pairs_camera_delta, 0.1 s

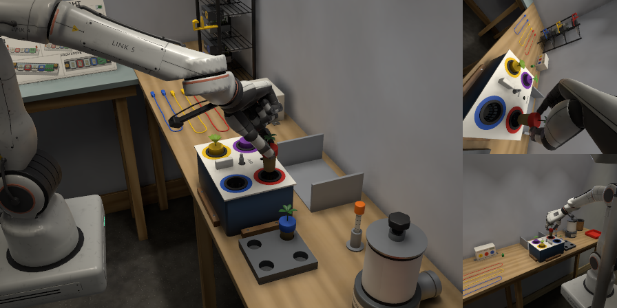R 83 -21 1174, 56 72 41, 4 -52 85, 19, tips 21 37 176, 21 92 178, 10 63 89, -14 60 80, -31 59 72. Base. Camera 800, -3 -85 -52

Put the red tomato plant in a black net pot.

position x=+1 y=+5 z=+4 grip=-15 thumb thumb_x=+1 thumb_y=+8 thumb_z=-2 index index_x=+1 index_y=-8 index_z=-2 middle middle_x=+0 middle_y=+0 middle_z=+1 ring ring_x=+0 ring_y=+0 ring_z=+0 little little_x=+1 little_y=+0 little_z=+0 | base forward=+0 left=+0 turn_left=+0.0
